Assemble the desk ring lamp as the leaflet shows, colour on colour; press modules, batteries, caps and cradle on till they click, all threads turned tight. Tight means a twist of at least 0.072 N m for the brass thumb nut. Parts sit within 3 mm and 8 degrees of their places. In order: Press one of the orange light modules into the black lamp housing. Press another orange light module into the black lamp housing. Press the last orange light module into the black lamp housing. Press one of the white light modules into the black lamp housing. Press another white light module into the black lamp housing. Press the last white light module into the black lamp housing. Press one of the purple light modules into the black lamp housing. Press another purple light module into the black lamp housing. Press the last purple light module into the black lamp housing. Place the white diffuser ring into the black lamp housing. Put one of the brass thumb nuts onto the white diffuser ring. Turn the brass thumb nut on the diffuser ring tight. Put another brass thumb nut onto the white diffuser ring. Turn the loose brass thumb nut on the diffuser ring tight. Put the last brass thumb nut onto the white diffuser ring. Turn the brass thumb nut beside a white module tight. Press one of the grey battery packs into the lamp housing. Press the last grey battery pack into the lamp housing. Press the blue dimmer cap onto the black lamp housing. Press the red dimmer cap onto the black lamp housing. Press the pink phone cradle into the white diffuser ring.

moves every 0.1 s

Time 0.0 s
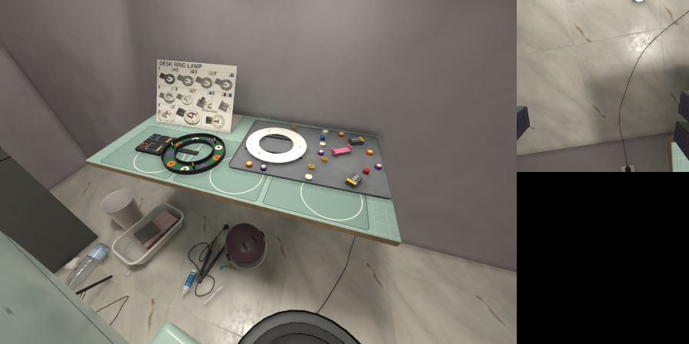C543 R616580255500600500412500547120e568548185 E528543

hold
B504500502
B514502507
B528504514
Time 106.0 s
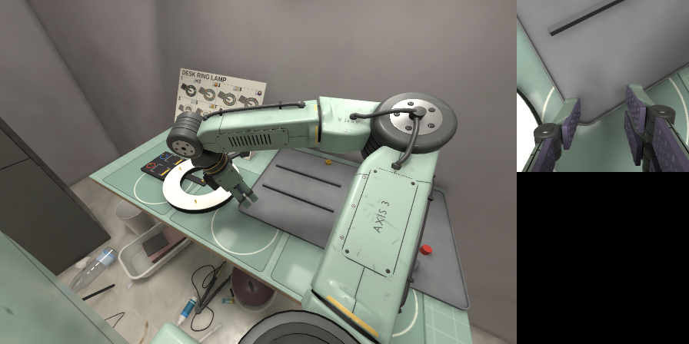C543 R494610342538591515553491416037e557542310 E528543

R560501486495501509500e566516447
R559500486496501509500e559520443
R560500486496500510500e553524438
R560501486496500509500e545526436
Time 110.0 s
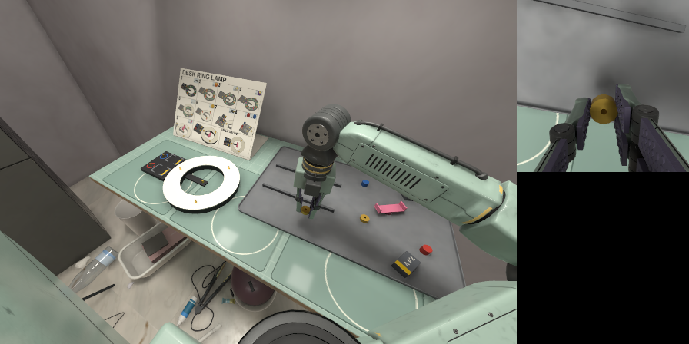C543 R529610332501600500597499477022e595564267 E528543

R441501511500475501500e481498553
R443501511500476501500e477497551
R443500511500475501500e471497552
R444500511500476501500e468499550
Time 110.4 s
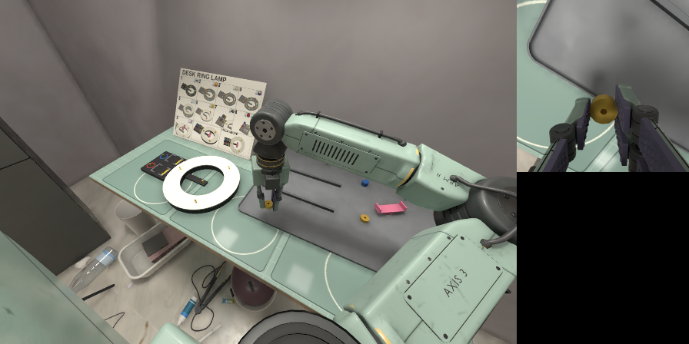C543 R504610337501600500599500515022e584562291 E528543

R443500511500476501500e464499548
R443500511501476501500e460499545
R443500511501475501500e457499542
R443500511500475500500e455499539
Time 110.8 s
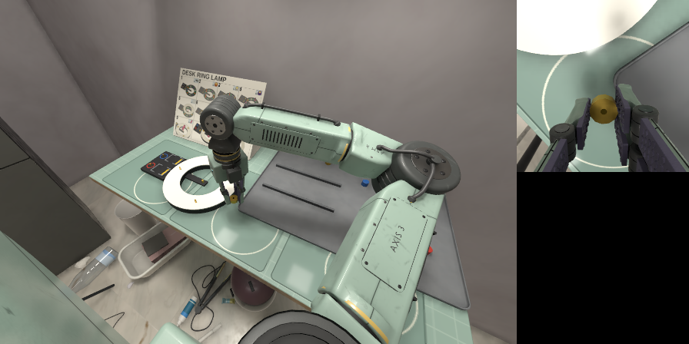C543 R479610341500600500587500550022e567561311 E528543

R444500511500476500500e451501536
R447500511501478501500e454501529
R452501509501480501500
R464501507501484501500
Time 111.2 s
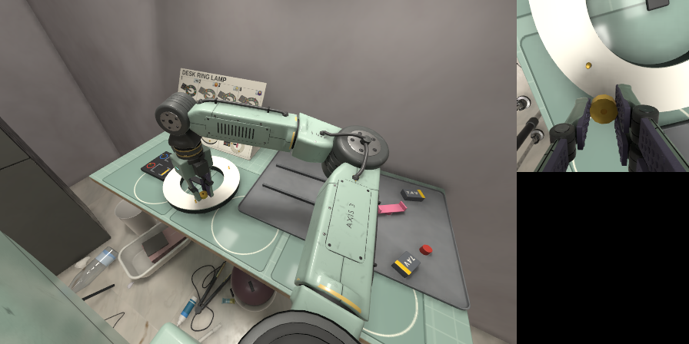C543 R457611345501600500566500575022e546562325 E528543

R476501505501490501500
R488501503500495501500
R495501502
hold
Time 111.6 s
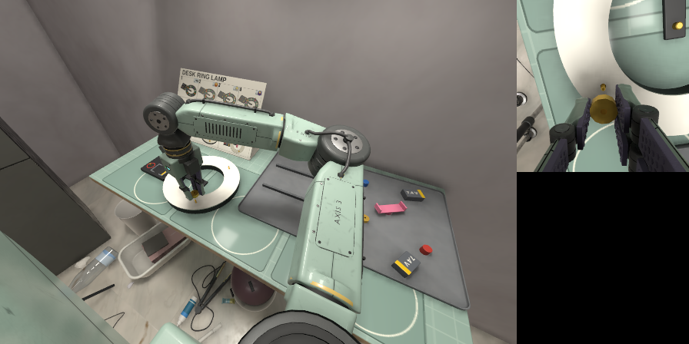C543 R452611346500600500561500579022e540563327 E528543

hold
hold
R499503501500493500500
R498506501500487500500e499503501
R497509502500483500500e497505502
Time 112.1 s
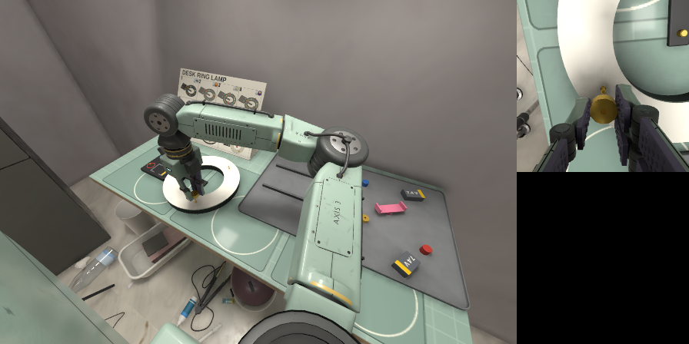C543 R452612347500600500553500585022e539564328 E528543

R497510502501482500500e498507502
R498512501500487500500e499508502
R499513500
R500511500
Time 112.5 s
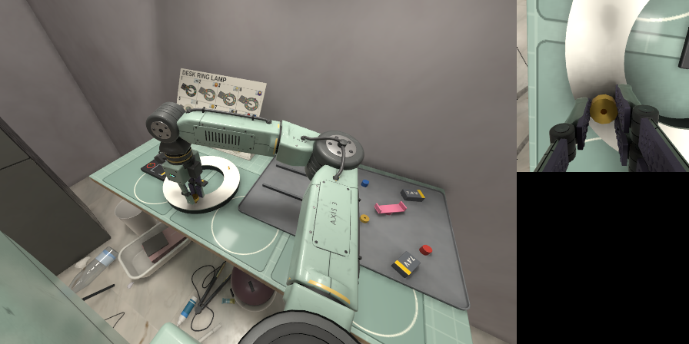C543 R451618347500600500537500593022e539567329 E528543

R500510500
hold
R501502500500504500500
R501502500500525500500e501497499
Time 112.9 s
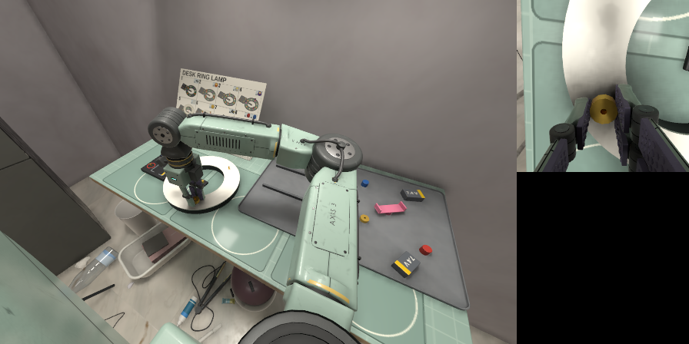C543 R451620347500600500539500592022e539569329 E528543

R500502500500547500500e502492498
R500502500500557500500
R500502500500560500500e500490498
R500502500500561500500
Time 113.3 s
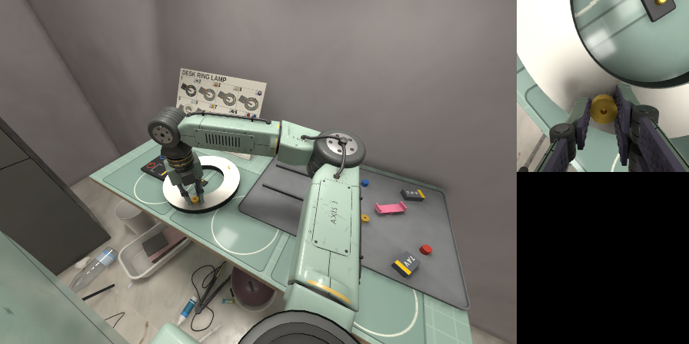C543 R451619347500600500592500538022e539565328 E528543

R501502500500559500500e501488497
R501502500500559500500
R500502500500560500500e499487497
R500502500500561500500e499486497
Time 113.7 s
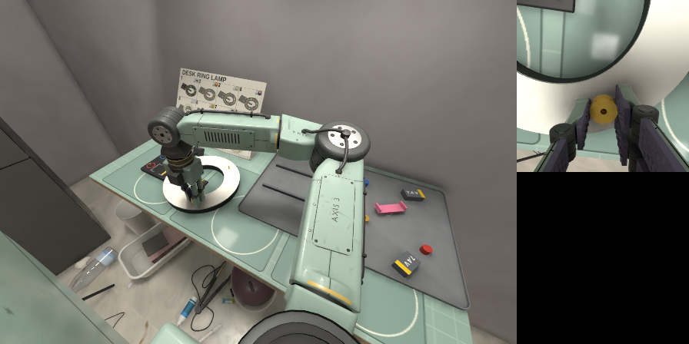C543 R451619348500600500589500454022e539560327 E528543

R500502500500560500500e499484496
R501502500500561500500
R500502500500561500500e499486496
R500502500500561500500
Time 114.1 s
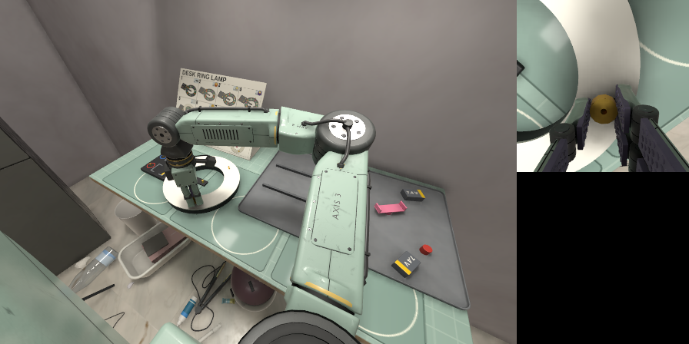C543 R451619348500600500520500402022e538554325 E528543

R500502500500560501500e501501500
R500502500500560501500
R500502500500560500500e501505501
R500502500500561500500
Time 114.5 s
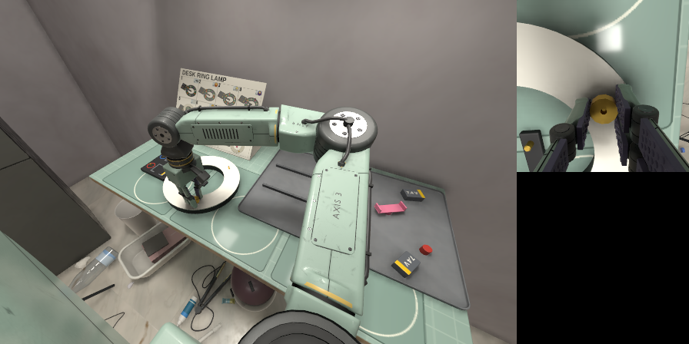C543 R451619348500600500436500423022e539553325 E528543

R500502500500560500500
R500502500500559501500e500503501
R500502500500560501500
R500502500500560500500e501501500
